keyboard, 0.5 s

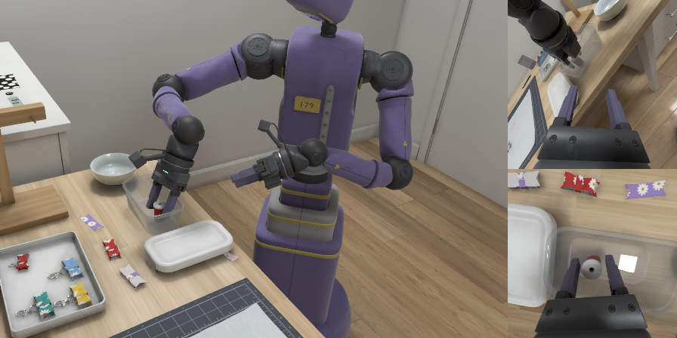R -158 625 872, -31 89 -35, -75 0 66, 39. L 8 589 946, -91 38 -15, 17 68 71, 44. Camera 1413, 4 51 86, 100 -7 0

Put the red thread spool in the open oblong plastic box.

R> a1 r18
